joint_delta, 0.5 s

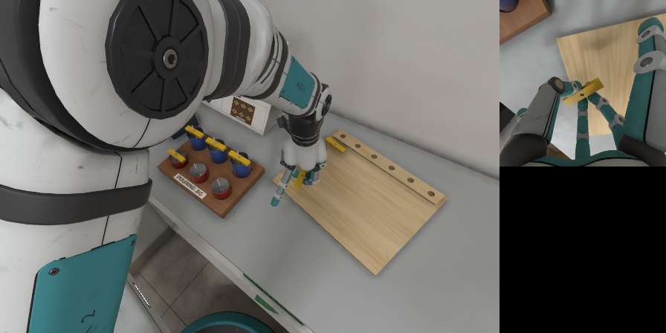R joints -13 38 99 0 42 85, 600 126 87, 0 0 -100, 31 -95 0, 16, tips 0 -17 147, 106 -34 135, 9 13 147, -9 13 147, -105 -34 136. Torso joints 712. Base. Camera 269 -102 672, 36 49 -80, 69 -71 -12

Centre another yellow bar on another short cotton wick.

R412431545503525377485t500503499i500500500m499498499r502497499l497499497 B500500500
